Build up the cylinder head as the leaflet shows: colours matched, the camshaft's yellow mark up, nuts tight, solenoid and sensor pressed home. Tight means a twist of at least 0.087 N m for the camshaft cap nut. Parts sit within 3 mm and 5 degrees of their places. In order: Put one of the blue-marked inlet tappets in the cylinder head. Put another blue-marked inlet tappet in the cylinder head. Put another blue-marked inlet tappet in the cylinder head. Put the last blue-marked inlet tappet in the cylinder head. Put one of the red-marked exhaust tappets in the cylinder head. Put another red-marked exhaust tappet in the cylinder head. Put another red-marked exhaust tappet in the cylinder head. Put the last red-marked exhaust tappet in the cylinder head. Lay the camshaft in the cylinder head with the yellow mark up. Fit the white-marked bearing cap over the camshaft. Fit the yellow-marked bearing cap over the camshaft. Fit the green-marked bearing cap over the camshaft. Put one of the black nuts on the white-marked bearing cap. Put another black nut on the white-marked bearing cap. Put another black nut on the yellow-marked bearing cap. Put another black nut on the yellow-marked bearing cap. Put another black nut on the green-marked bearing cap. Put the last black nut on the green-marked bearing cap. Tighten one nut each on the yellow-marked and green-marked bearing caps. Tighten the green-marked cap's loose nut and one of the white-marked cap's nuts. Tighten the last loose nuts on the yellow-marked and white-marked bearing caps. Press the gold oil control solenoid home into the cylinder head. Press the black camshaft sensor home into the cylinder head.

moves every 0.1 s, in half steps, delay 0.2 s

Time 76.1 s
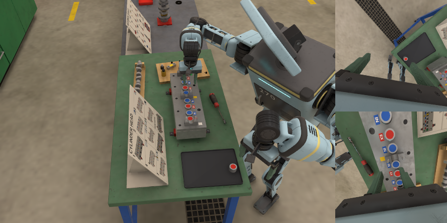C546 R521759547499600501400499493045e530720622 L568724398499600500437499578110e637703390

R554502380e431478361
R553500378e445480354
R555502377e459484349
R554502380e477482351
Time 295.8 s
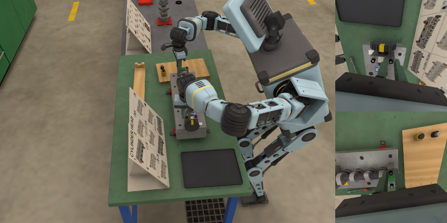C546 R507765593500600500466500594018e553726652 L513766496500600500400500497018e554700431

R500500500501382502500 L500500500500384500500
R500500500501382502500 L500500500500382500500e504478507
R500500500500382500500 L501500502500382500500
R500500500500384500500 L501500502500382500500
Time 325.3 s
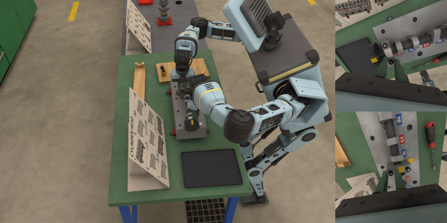C546 R510765544500600500600500505018e534717616 L524766496499600500546500589018e556704426

R500502500500428500500 L500500500500428500500
R500500500500394500500 L500500500500394500500e501488504
R500500500500384500500 L500500500500384500500
R500500500500382500500 L500500500500382500500e502484503
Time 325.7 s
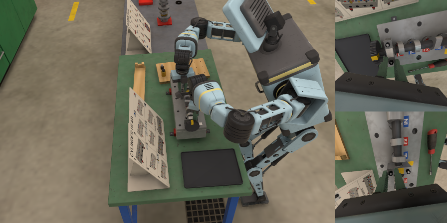C546 R510765544500600500598500520018e534718616 L524766497499600500533500594018e556704426

R500500500500380500500 L500500500503382501500
R500500500498380501500 L500498500501382502500e504484502
R500500500498382501500 L502500499500382500500
R501500502500382500500 L501500502502382499500e503482505
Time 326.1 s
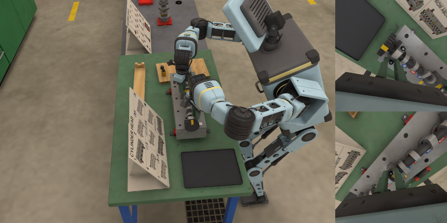C546 R510765544500600500540499592018e534718616 L524766497499600500442499581018e557700427

R500500500501382502500 L498500501502382499500
R500500500501384502500 L500500500500382500500
R500500500500382500500 L500500500500382500500e503480508
R500500500500384500500 L500500500500384500500
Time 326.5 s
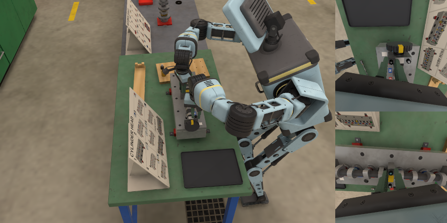C546 R510765544501600500465500594018e534720616 L524766497500600500402500518018e557697427

R500500500498384501500 L500500500501384502500
R500500500500382500500 L502500499500382500500e506478506
R500500500500382500500 L500498500500382500500
R500500500500382500500 L498498501500382500500
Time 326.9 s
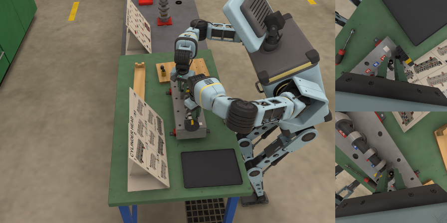C546 R510765544500600500403500523018e534720616 L524766496500600500430500428018e558693429

R500500500500382500500e501496502 L500500500500382500500e505476511
R500500500500384500500 L500500500500384500500
R500500500500380500500 L500500500500382500500
R500500500500380500500 L500502500500382500500e507472514
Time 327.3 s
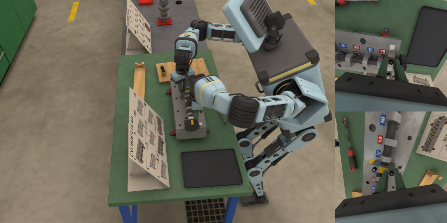C546 R510765544500600500419500441018e534720616 L524766496500600500510500400018e559689431

R500500500500384500500 L500500500500384500500
R500500500498382501500 L501498502500382500500
R500500500498382501500 L501500502500382500500e509468521
R500500500501408502500 L500500500500408500500
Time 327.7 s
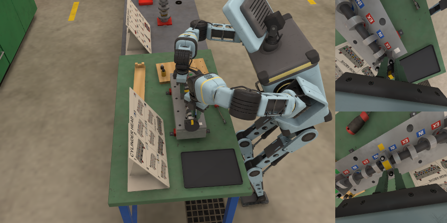C546 R510765544500600500494500400018e534721616 L524766496500600500583500444018e560683434

R500500500501456502500 L500500500500456500500
R500500500500488500500 L500500500500488500500
hold
hold
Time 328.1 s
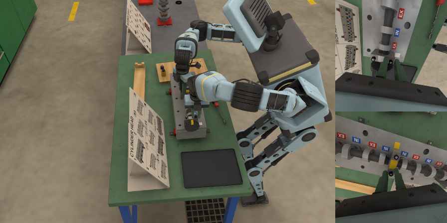C546 R510765544500600500555500416018e534721616 L524766497499600500600501504018e562678437

R500500500500502500482 L500500500500500500482
hold
hold
hold
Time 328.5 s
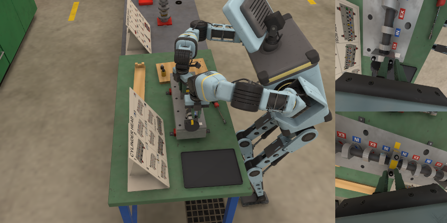C546 R510765544500600500555500416011e534721616 L524766497499600500600501504010e562678437

R500500500500526500500 L502500499500528500500e493524483
R500500500500572500500 L502500499500574500500
R500500500500604500500 L502500499500606500500
R500500500500616500500e500492500 L500500500500616500500
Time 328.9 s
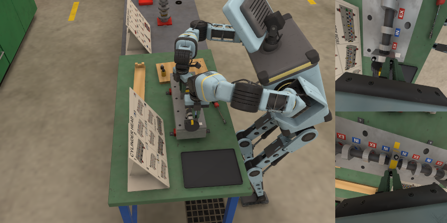C546 R510765544500600500553500415009e534721616 L524766497499600500600501502009e561680436

R500500500500618500500 L500500500500618500500
R500500500499618498500 L500500500500618500500
R500500500499618498500 L500500500500618500500
R500500500499618498500 L500500500500618500500
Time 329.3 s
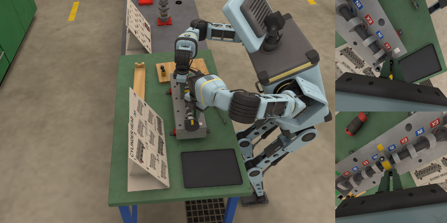C546 R510765544500600500469500405009e534720616 L524766497499600500566501425009e559687432

R501500502500618500500 L500500500498618501500e496518493
R501500502502618499500 L500498500498618501500
R501498502501618497500e500492500 L500498500500618500500
R501498502499618498500 L500498500500618500500e497518495
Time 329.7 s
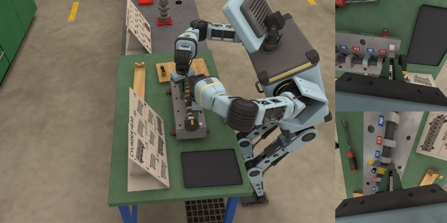C546 R510765544500600500412500452009e534720616 L524766497500600501496501400009e558692429

R501498502500618500500 L500498500500618500500
R502498503502618499500 L500498500500618500500
R502498503502618499500 L500498500498618501500e496514498
R504498502502618499500 L500498500498618501500
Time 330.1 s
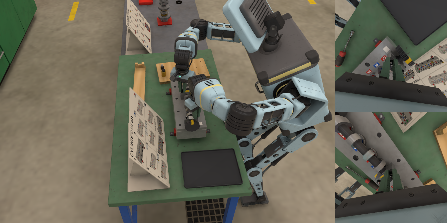C546 R510765544500600500407500537009e534719616 L524766496500600501421500439009e557697427

R504498502499618498500 L500498500498616501500
R504498502499618498500 L500498500500616500500e497512499
R503498501501616497500 L500498500500616500500
R504498499501616497500e500490500 L500498500498618501500
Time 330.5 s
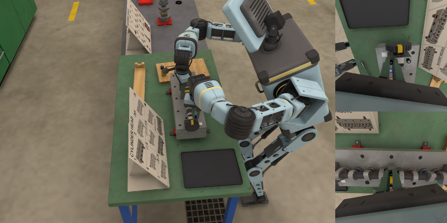C546 R509765544500600500469500595009e534719617 L524766496499600500402499522009e557700426

R504498499499618498500 L500498500498620501500
R504498499499618498500 L500498500500618500500e498506501
R504498499499618498500 L500498500499618498500
R503498498499616498500 L502498499498616501500
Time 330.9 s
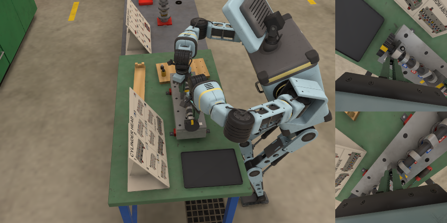C546 R509765544500600500561500579009e534718617 L524767497499600500464499593009e556704426

R502498499501592497500 L502498499498592501500
R502498499499546498500 L502498499500546500500
R502498499500512500500 L502498499500512500500
hold
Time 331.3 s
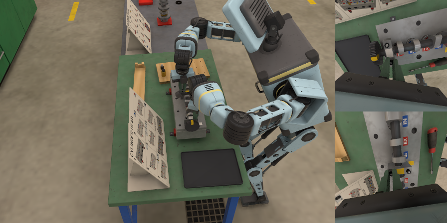C546 R510765544500600500599500511009e534717617 L524767497499600501542500591009e556706425

hold
R502498499500500500510 L502498499500500500510
R502498499500500500509 L502498499499500498509
hold
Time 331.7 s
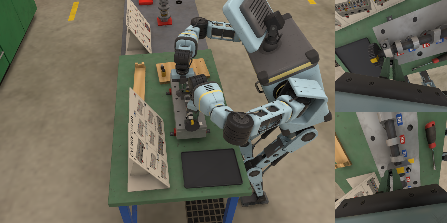C546 R510765544500600500600500505009e534717617 L524767497499600501546500589009e556706425

hold
R500500500500474500500 L498502501500474500500
R500500500500426500500 L500500500500428500500e501488504
R500500500500394500500 L500500500501394502500
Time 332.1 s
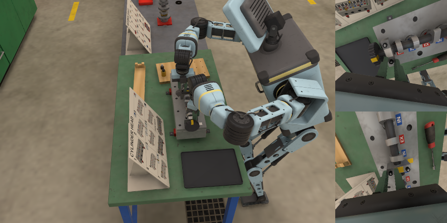C546 R510765544500600500600500507018e534717616 L524766496500600500545500589018e556706425

R500500500500384500500 L500498500501384502500e504484499
R500502500500382500500 L500500500500382500500
R500500500498382501500 L500500500500382500500e502484503
R500500500498382501500 L500500500500382500500
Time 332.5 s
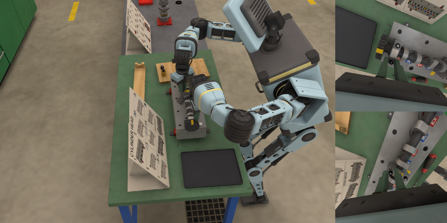C546 R510765544501600500567499574018e534718616 L524766496499600500471499596018e556704426

R500500500501382502500 L500500500500380500500
R500500500501382502500 L500500500501382502500e504482502
R500500500500382500500 L500500500503382501500
R500500500500382500500 L500498500502382499500
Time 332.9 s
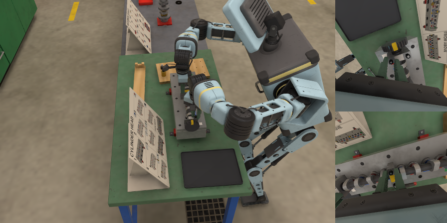C546 R510765544500600500487500599018e534719616 L524766497500600500408500539018e556701427

R500500500500382500500 L500500500500382500500e503482505
R500498500498382501500 L500500500500382500500
R500500500498382501500e501496502 L501500502500384500500e504480507
R500500500500382500500 L500500500500384500500
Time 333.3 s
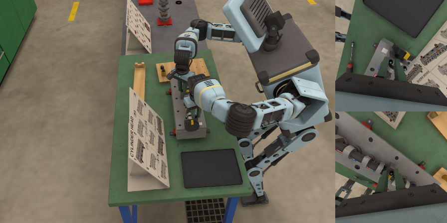C546 R510765544500600500415500553018e534720616 L524766496499600500411499454018e557697427

R500500500500382500500 L500500500501382502500e504480507
R500500500500384500500 L500500500500382500500
R500500500501382502500 L500498500500380500500e505474511
R500500500500382500500 L500500500500382500500
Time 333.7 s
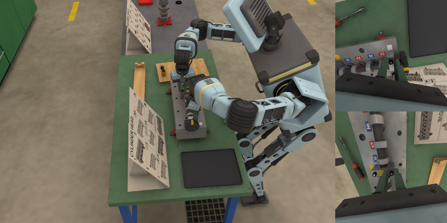C546 R510765544501600500405501469018e534720616 L524766496499600500478500403018e558693429

R500500500500382500500 L501500502501384502500
R500500500498382501500 L500500500500382500500e505476511
R500500500500382500500 L500500500502382499500
R500500500500382500500 L500500500500384500500
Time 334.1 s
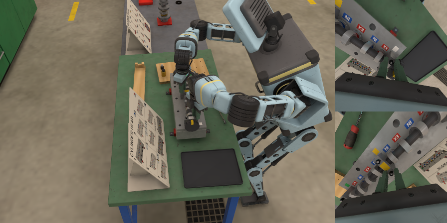C546 R510765544500600500452500412018e534720616 L524766497499600500551500414018e559689431

R500500500500382500500 L500500500500382500500e507472517
R498500501501410502500 L500498500500408500500
R498500501501454502500 L500498500500454500500
L500500500
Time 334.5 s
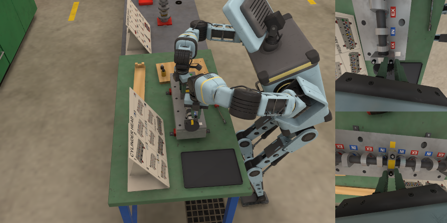C546 R510765544501600500537500407018e534721616 L524766496499600500599501484018e560683434

hold
hold
R500500500500500500482 L500500500500500500482
hold
hold
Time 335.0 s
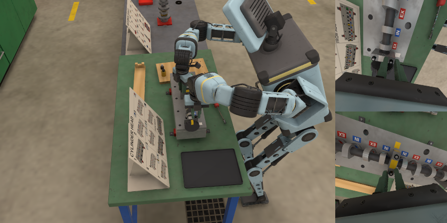C546 R510765544500600500555500416018e534721616 L524766496499600500600501504018e561682435

hold
R502500499500526500500 L500500500500526500500
R502500499500572500500 L500500500500574500500
R502500499499606498500 L500500500500606500500
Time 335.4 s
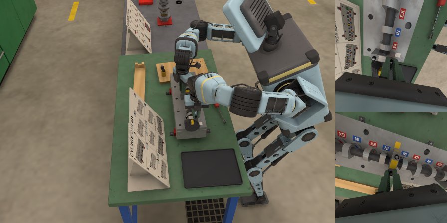C546 R510765544500600500555500416009e534721616 L524766496499600500600501505009e561682435

R500500500499618498500e501494502 L500500500500616500500e496524486
R500500500499618498500 L500500500500616500500
R500500500500618500500 L500500500500618500500
R500500500500618500500 L500500500500620500500e494522492
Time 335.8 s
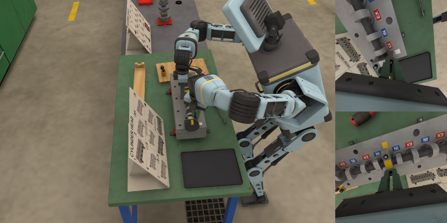C546 R510765544500600500491500400009e534721616 L524766497500600500581500441009e559686432

R501500502500618500500 L500500500500618500500
R501500502500618500500 L500500500500618500500
R501500502499618498500 L500500500500616500500e496520493
R501500502499620498500e500492500 L500500500500618500500
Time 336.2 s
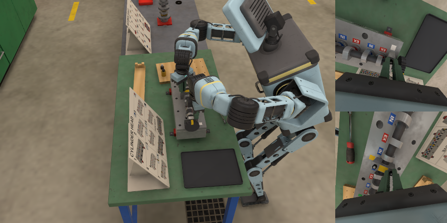C546 R510765544500600500424500435009e534720616 L524766497500600500517500401009e558691430

R501500502500618500500 L500500500500618500500
R501500502502616499500 L500500500500618500500
R503498501501618497500 L500500500498618501500e498514494
R503498501499618498500 L500500500498618501500
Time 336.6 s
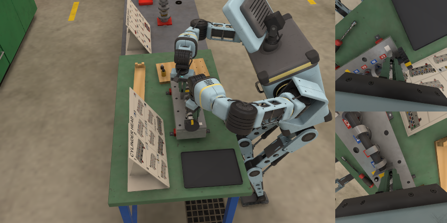C546 R510765544500600500404500526009e534719616 L524766496500600500428500430009e558696428

R503498501499618498500 L500500500500620500500
R503498501499618498500 L500500500500618500500e498512497
R503498501499618498500 L500500500500616500500
R503498501499618498500 L500500500500616500500
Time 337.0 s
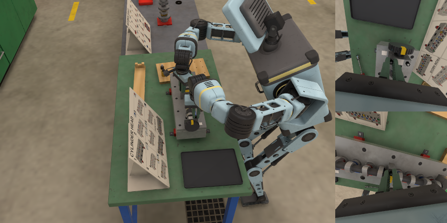C546 R510765544500600500449500586009e534719616 L524766496499600500400499500009e557700427

R503498501501616497500e500492500 L500500500498616501500
R503498501499618498500 L500500500498618501500e499508498
R503498501499616498500 L500500500500618500500
R503498501499618498500 L500500500500618500500
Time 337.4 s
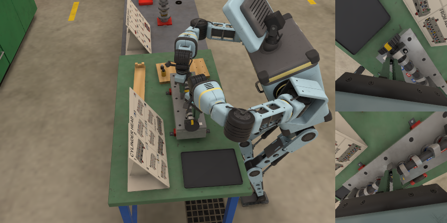C546 R510765544500600500533500594009e534718616 L524766497500600501436499576009e556703426

R502498499499618498500 L500500500498618501500
R502498499500592500500 L500498500498592501500e497506499
R502498499500544500500 L500498500498546501500
R502498499500512500500
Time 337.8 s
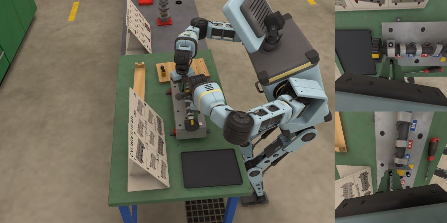C546 R510765544500600500597500525009e534718617 L524766497500600501528499596009e556706425

hold
hold
R502498499500500500510 L500498500500500500510
R502498499500500500509 L500498500500500500509
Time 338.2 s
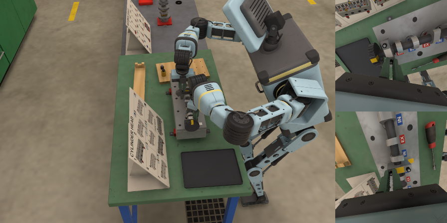C546 R510765544500600500600500505009e534718616 L524766497499600500547500588009e556706426

hold
L502502499
R498500501500472500500 L502502499500474500500
R498500501500426500500 L500500500500428500500e501492502
